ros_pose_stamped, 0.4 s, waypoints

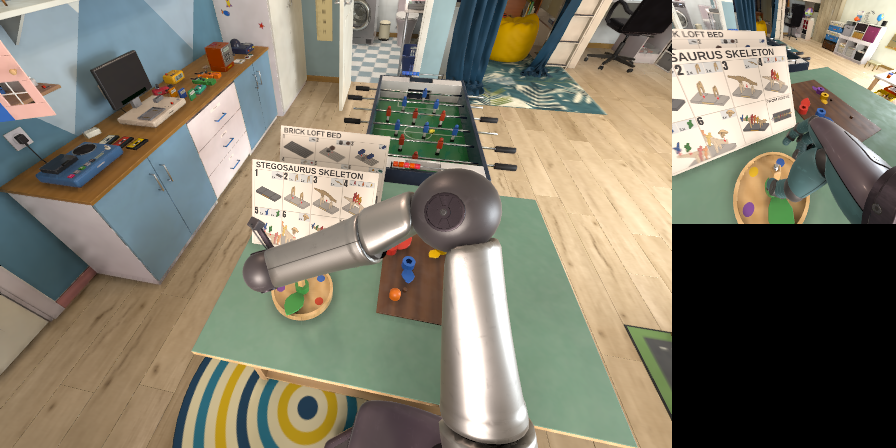R 391 425 190, 30 39 -87, 79 -61 0, 37, tips 15 11 124, 15 83 125, 6 43 74, -10 40 66, -22 39 59. Base. Camera 4 173 811, 63 24 -73, 36 -93 0
pose: {position: {x: 0.3910, y: 0.4249, z: 0.1897}, orientation: {x: -0.868, y: -0.428, z: -0.227, w: 0.111}}
gripper: {position: 0.0372}
thumb: {thumb_x: 0.0152, thumb_y: 0.0108, thumb_z: 0.1243}
index: {index_x: 0.0153, index_y: 0.0825, index_z: 0.1253}
middle: {middle_x: 0.0062, middle_y: 0.0435, middle_z: 0.0741}
ring: {ring_x: -0.0101, ring_y: 0.0404, ring_z: 0.0660}
little: {little_x: -0.0217, little_y: 0.0392, little_z: 0.0595}
base: {forward: 0.0000, left: 0.0000, turn_left: 0.000}

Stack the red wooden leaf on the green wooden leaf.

pose: {position: {x: 0.5007, y: 0.3149, z: 0.1783}, orientation: {x: -0.765, y: -0.590, z: -0.202, w: 0.159}}
gripper: {position: 0.0376}
thumb: {thumb_x: 0.0153, thumb_y: 0.0105, thumb_z: 0.1244}
index: {index_x: 0.0154, index_y: 0.0827, index_z: 0.1254}
middle: {middle_x: 0.0063, middle_y: 0.0435, middle_z: 0.0733}
ring: {ring_x: -0.0101, ring_y: 0.0406, ring_z: 0.0658}
little: {little_x: -0.0210, little_y: 0.0392, little_z: 0.0588}
